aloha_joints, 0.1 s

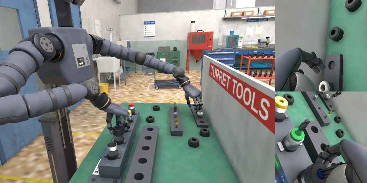R joints 19 65 -46 136 43 -56 23, 373 -177 123, 0 1 -100, 75 66 1, 42, tips 12 13 124, 23 71 125, 6 71 125, -10 42 56, -22 42 51. L joints 66 38 -81 69 73 -38 -21, 684 218 89, 19 16 -97, -67 74 -1, 51, tips 15 -14 125, 23 -80 125, 7 -80 125, -10 -40 66, -22 -39 59. Torso joints 812. Base. Camera 646 -811 494, -27 92 -29, 96 27 -4
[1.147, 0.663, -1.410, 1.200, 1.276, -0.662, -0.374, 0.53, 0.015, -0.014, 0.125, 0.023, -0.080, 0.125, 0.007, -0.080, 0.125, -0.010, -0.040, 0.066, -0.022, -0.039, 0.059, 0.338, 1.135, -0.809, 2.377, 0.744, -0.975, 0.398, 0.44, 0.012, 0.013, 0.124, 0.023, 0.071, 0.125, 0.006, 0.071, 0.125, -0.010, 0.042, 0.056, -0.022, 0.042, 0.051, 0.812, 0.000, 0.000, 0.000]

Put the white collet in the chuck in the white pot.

[1.144, 0.583, -1.400, 1.030, 1.239, -0.639, -0.332, 0.54, 0.015, -0.013, 0.125, 0.023, -0.080, 0.125, 0.007, -0.080, 0.125, -0.010, -0.040, 0.066, -0.022, -0.039, 0.059, 0.334, 1.127, -0.807, 2.386, 0.722, -0.994, 0.424, 0.29, 0.017, 0.035, 0.121, 0.022, 0.059, 0.122, 0.006, 0.062, 0.122, -0.010, 0.043, 0.056, -0.021, 0.041, 0.052, 0.812, 0.000, 0.000, 0.000]
